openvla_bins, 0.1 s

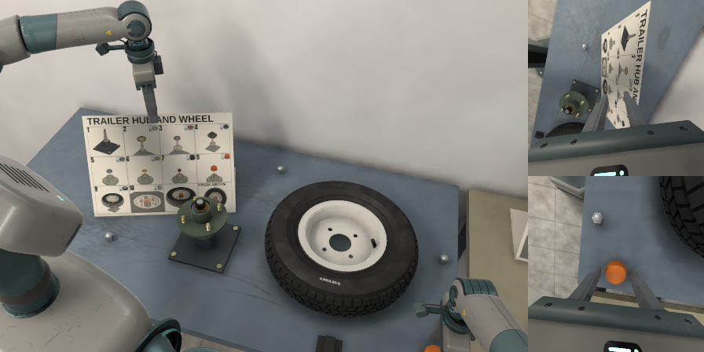R 397 411 1070, -1 69 72, 25 -69 67, 69. L -293 -166 1218, -1 70 72, -24 -70 68, 37. Base. Camera 1086, 1 -69 -72

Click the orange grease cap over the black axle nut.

128 128 128 128 128 128 138 128 128 128 128 128 128 73 128 128 128
